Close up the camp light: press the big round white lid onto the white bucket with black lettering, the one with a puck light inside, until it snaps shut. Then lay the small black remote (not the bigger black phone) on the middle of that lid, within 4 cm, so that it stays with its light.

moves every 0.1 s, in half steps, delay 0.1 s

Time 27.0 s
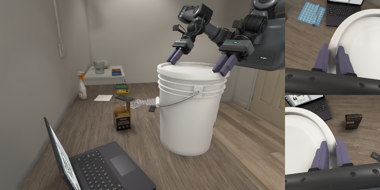C520 R531533452440574469455501589020e569469546 L565533391440574469454500589021e666469373

R502508500 L500508500
R500514500 L498514500
R500514500 L498514498
R502510500 L498510498
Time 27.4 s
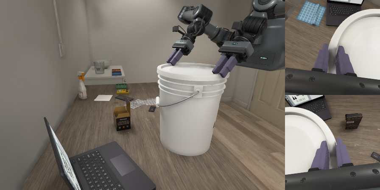C520 R531535452440574469455501589020e569470545 L565535391440574469454500589021e666470372

R502506500 L500508498
R502508500
hold
hold
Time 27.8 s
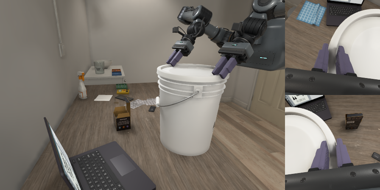C520 R531535452440573468455502589020e569470545 L564535391440574469454500589021e666470372

R502500502 L500502502
R502494502 L500496502
R502492502 L500494502
hold
hold
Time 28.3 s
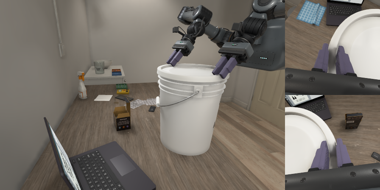C520 R531535452440574469455501589020e569470546 L565535392440574469454500589021e666470373

hold
L498496498
hold
hold
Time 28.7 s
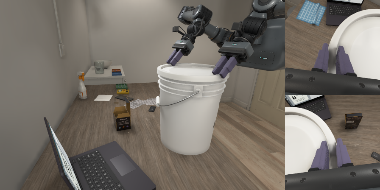C520 R531534452440574469455501589020e569470545 L565535392440574469454499589021e666470372

R500500500500498502540 L498500498500500502523
R500502500500498502540 L498504498
R500502500500498500540
R500502500500496500540
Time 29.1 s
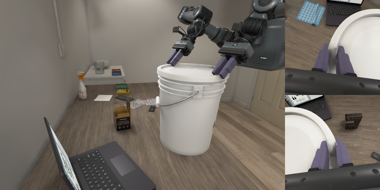C520 R531535452440573469455501589024e569470545 L565535391440574469454499589021e666471372

R500502500500498500530 L500500498500498500500
hold
hold
hold
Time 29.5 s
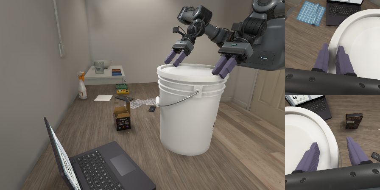C520 R531535452440573468454501589062e569470546 L564535391440574469454500589022e666471372

hold
hold
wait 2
L500502502
hold
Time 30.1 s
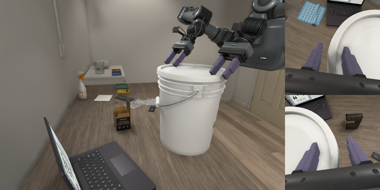C520 R531535452440573468454501589062e569470546 L564535391440574469453499588044e666471372

L500500502
hold
hold
hold
R498478502 L502482500
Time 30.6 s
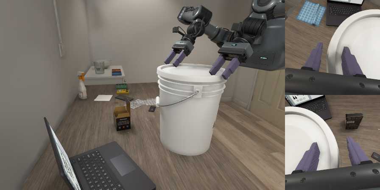C520 R531535452440573468454501589062e569470546 L564535392440574469453499588044e665471373

R495456510 L504462498
R490448531500496500500 L515446493e526476502
R482458553502490500500 L529444488
R474480572502482498500 L546452479
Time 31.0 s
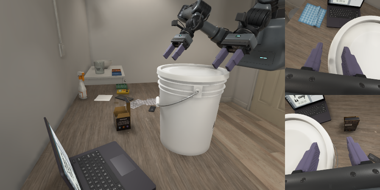C520 R528525459441573466451501587062e570467555 L568525390440574469453499588044e671467373

R469502584502476498500e499524616 L558464474
R469524588502476498500e503536617 L562476475
R471540584500478498500e506546607 L558488476
R474556574500478498500e509554595 L550494478e555506488
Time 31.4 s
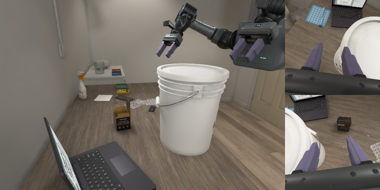C520 R522529477449575457436500577062e570475579 L581519385440574469453499589044e685469368

R477568566502476500500e510556581 L544494481e550498496
R479578559502474500500e511558569 L537494485e540502495
R484584551502474498500e511556559 L527496488e531508494
R487590543500476498500e511552545 L515498491
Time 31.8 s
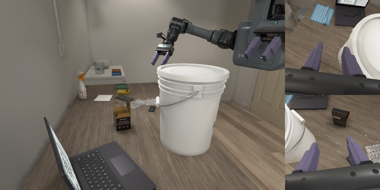C520 R517546490458576450423500564062e572487595 L589518381440573469453499589044e694470367

R489594539500476500500e509546535
R489592537502476500500
R489592535502478500500
R489594535500480500500
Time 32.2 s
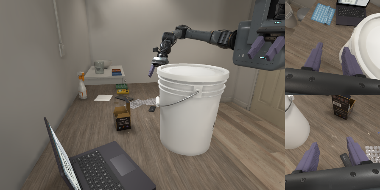C520 R515567499468576444413499549062e574496601 L590518381440574469453499588044e695470367

R489594535500478498500
R489590535502478498500
R492586531502480500500
R492578529500482500500 L500500500
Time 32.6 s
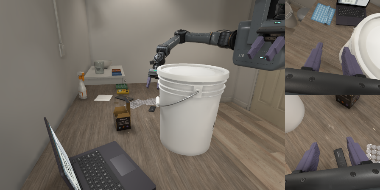C520 R513587506478577440406500534062e573504601 L590518381440574469453499588044e695470367

R494568526500486500500e493516487
R494554522500488500500
R495540516500490500500
R497524510
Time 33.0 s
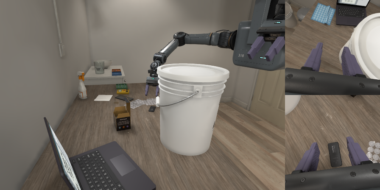C520 R511600511485577438403500524062e571508599 L590518381440574469453499588044e695470367

hold
hold
hold
hold
R504520498
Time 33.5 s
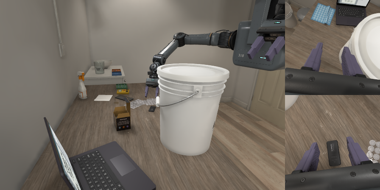C520 R511601511485577438403500524062e571508599 L590518381440574469453499588044e695470367

R506542498
R510552499
R508550497
R504548498
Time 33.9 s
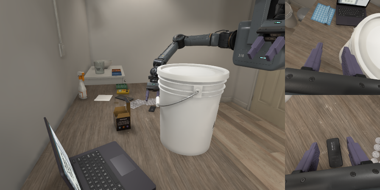C520 R513611511485577438403500524062e570513596 L590518381440574469453499588044e695470367

R504544500
R502538500
R502532500
R500526500
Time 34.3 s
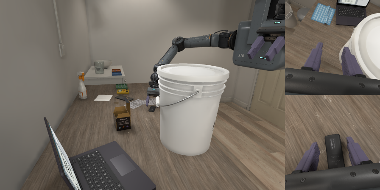C520 R513619511485577438403500524062e569518593 L590518381440574469453499588044e695470367

R500520500
R500510500
hold
hold
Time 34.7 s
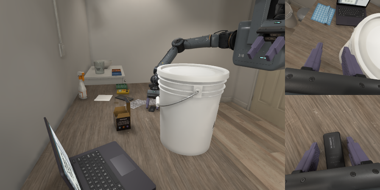C520 R513622511485577438403500524062e569519592 L590518381440574469453499588044e695470367

R500502502502500500460
R500502502502500500460
R500502502500500500460
hold
hold
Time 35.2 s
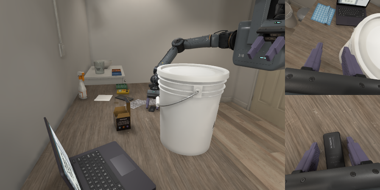C520 R513622511485577438403500524055e569519593 L590518381440574469453499588044e695470367

R500502500502500500460
R500502498500500500460
R500502498500500500500
R502502500
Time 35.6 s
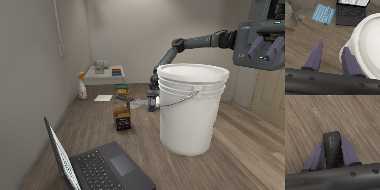C520 R513622511485577439403500524039e569519592 L590518381440574469453499588044e695470367

hold
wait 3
R502480498
R502458498
R498434494
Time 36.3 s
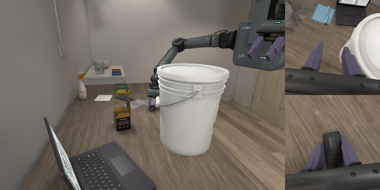C520 R514618511485578439403500524039e569517594 L590518381440574469453499588044e695470367

R503420486
R508408479e507450517
R510404473500502500500
R511402465500506500500
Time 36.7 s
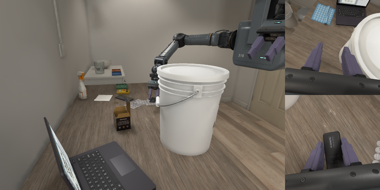C520 R515598507484578439403499525039e571507599 L590518381440574469453499588044e695470367

R513404461500510498500
R515406459500510498500
R515408457500508500500
R516408455500508500500
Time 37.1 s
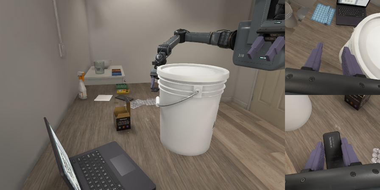C520 R518580499480578440405500531039e572502600 L590518381440574469453499588044e695470367

R518406455500506500500e495460482
R518406455500506500500e496454478
R518408455500508500500
R516408455500508500500
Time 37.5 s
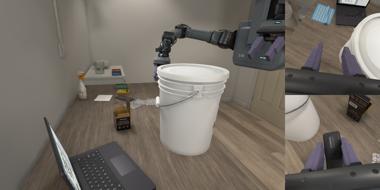C520 R522556488476577441407500537039e571491595 L590518381440574469453499588044e695470367

R516408455500506500500
R518410453500508500500
R520414447500508500500
R523420440500508500500e496446444
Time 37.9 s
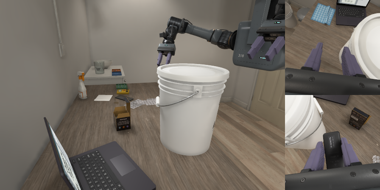C520 R526536477473577443409500542039e570481587 L590518381440574469453499588044e695470367

R525428432500510500500
R530440422500510500500
R533456414500508500500
R535470408500508500500
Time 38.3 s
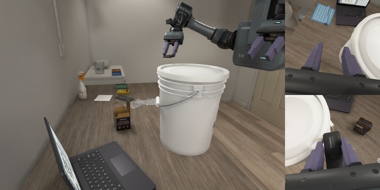C520 R533523460469578445413500549039e569471571 L590518381440574469453500588044e695470367

R535482408500508500500e503468410
R535494410500506500500
R535502416500506500500
R532510422500508500500
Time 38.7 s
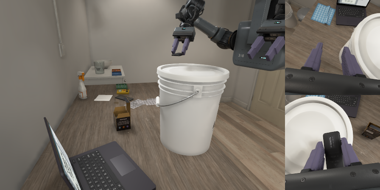C520 R540521441467578447415500553039e570466551 L590518381440574469453500588044e694470367

R528514428500508502500
R525520438500506502500
R522524446498506500500
R518530455
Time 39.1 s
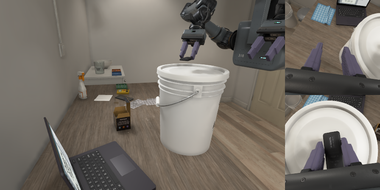C520 R546525426463578449419500558039e572467536 L590518381440574469453500588044e695470367

R515532465500500500500
R510534479
R505534488
R502530494
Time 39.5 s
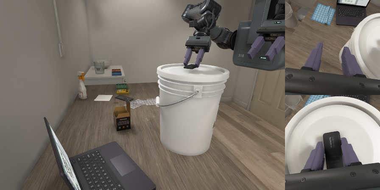C520 R548533421463578449419500558039e572470530 L590518381440574469453499588044e695470367

R500524498
R500512500
R500506502
hold
hold
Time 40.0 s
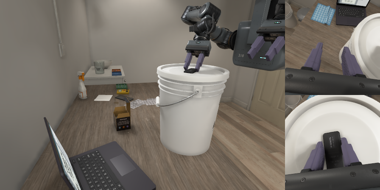C520 R548535420463577449419500558039e571472529 L590518381440574469453499588044e695470367

R500506502500500500521
hold
hold
hold
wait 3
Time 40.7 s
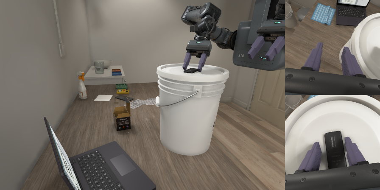C520 R549535420463577448419500558059e571472529 L590518381440574469453499588044e695470367

hold
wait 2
R499488510e506486506
R503468518
R506450531
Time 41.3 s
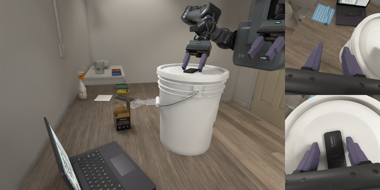C520 R549533422463578449419500558060e572469531 L590518381440574469453499588044e695470367

R507446545
R503448560
R500454574
R498462582
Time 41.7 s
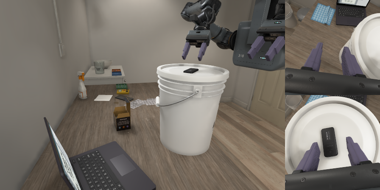C520 R550523431463577448419500558060e572465540 L590518381440574469453499588044e695470367

R496468582
R496472578e504490577
R497476570e509490569
R498480558
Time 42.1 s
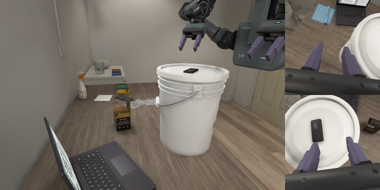C520 R549515451463577448419500558060e573462562 L590518381440574469453499588044e695470367

R498484546
R498492524
R498498506
R500500500
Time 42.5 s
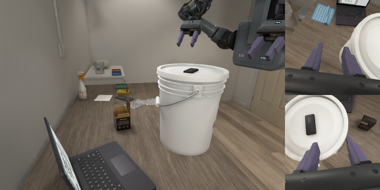C520 R549512459463577448419500558060e574462568 L590518381440574469453499588044e695470367

hold
hold
hold
hold
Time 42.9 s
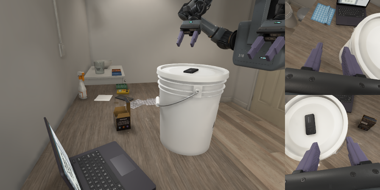C520 R549512459463578449419500558060e574462568 L590518381440574469453499588044e695470367

hold
hold
hold
hold
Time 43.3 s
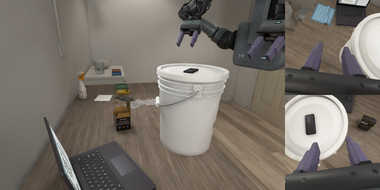C520 R549512459463578449419500558060e574462568 L590518381440574469453499588044e695470367

done
